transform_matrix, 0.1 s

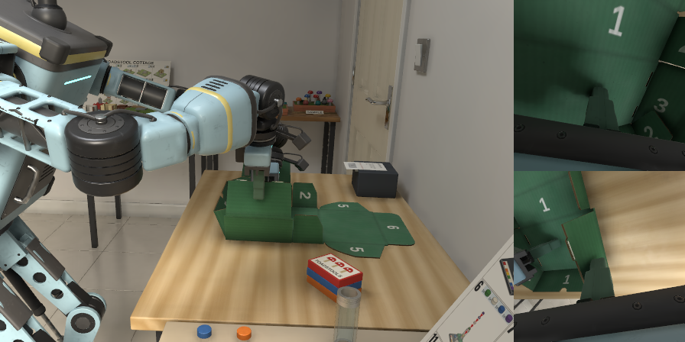R 567 -168 126, 3 24 -97, -11 -96 -24, 0. L 597 -25 15, -3 -47 -88, -9 -88 47, 0. Base. Camera 527 -1039 437, 4 96 -29, 100 -3 2
right matrix: 0.994 -0.109 0.026 0.567 -0.113 -0.964 0.240 -0.168 -0.001 -0.241 -0.971 0.126; gripper: 0.000
left matrix: 0.995 -0.093 -0.032 0.597 -0.097 -0.876 -0.473 -0.025 0.016 0.474 -0.880 0.015; gripper: 0.000
base: 0.000 0.000 0.000

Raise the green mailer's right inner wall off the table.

right matrix: 0.994 -0.112 0.017 0.571 -0.113 -0.968 0.223 -0.153 -0.009 -0.223 -0.975 0.131
left matrix: 0.995 -0.090 -0.039 0.596 -0.097 -0.880 -0.465 -0.025 0.007 0.466 -0.885 0.004
base: 0.000 0.000 -0.001
